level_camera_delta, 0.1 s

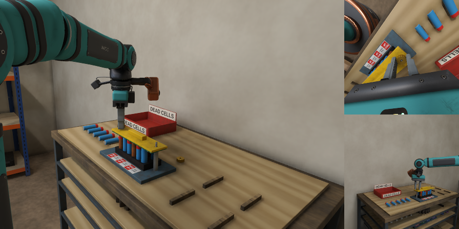R -163 262 812, 0 100 0, -15 0 99, 26. Base. Camera 377, 1 26 97, 100 -5 0

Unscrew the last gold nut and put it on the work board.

R500500500500423500492 B500500500
